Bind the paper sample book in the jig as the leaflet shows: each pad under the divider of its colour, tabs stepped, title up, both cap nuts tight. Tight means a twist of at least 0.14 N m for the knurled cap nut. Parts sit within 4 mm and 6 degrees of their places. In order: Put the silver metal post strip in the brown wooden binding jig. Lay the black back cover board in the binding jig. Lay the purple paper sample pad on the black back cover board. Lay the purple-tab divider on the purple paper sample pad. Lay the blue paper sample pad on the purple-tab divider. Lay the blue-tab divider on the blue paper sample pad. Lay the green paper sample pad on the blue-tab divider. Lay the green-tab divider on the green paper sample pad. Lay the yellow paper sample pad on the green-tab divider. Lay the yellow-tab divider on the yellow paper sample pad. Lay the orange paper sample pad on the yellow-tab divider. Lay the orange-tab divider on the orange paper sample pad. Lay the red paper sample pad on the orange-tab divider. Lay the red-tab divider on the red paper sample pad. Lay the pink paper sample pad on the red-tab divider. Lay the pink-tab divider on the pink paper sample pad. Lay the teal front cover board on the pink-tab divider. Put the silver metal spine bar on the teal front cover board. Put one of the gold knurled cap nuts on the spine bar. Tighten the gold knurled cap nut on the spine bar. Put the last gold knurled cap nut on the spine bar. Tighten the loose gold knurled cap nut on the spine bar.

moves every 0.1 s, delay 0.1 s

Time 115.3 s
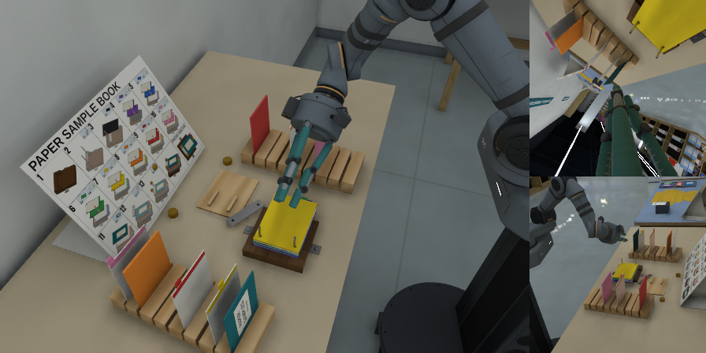C546 R508655386462554425531584545023e565570421

R474489470517484508500
R476494470517484507500
R477499471518484508500e493500467
R478505473517485508500e492505470
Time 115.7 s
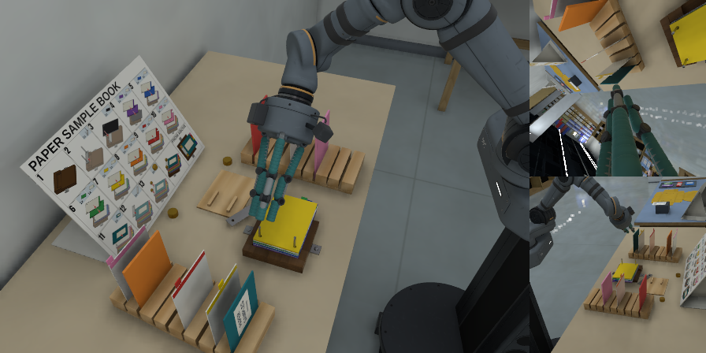C546 R497651373474570434507570571023e561565405

R483512477513488506500
R487517483509492504500
R492520490505496503500
R497519495
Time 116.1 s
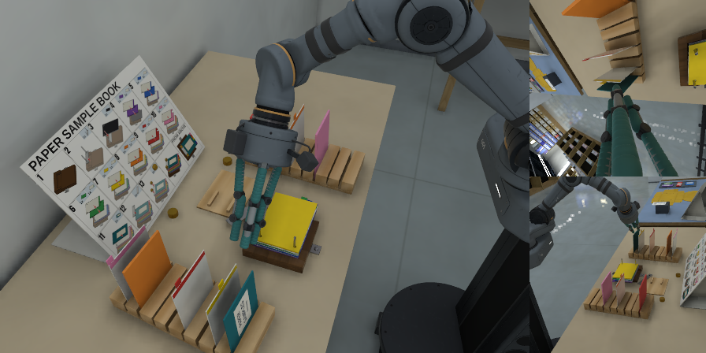C546 R490657364479579443489556582023e556568394

R500511498
hold
hold
R499505498
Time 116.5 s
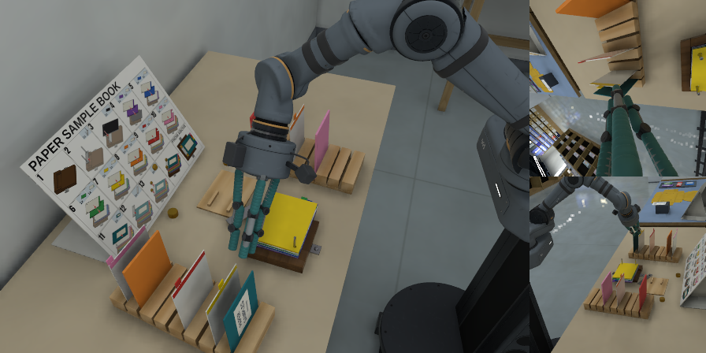C546 R490661363478579443488555582023e555570393

R497510495500500499500
R496514492
R495516491500500499500
R496516489
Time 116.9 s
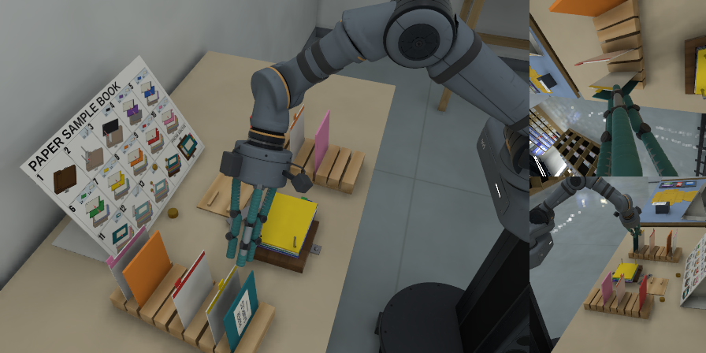C546 R489665360479580443489556582023e553573393

R496514490
R497511491
R497509493500500500477
R497505497
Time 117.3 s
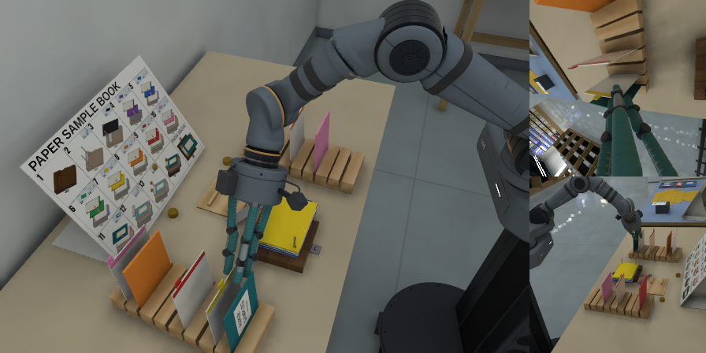C546 R487671356479580443489556582023e550577391

hold
hold
hold
hold
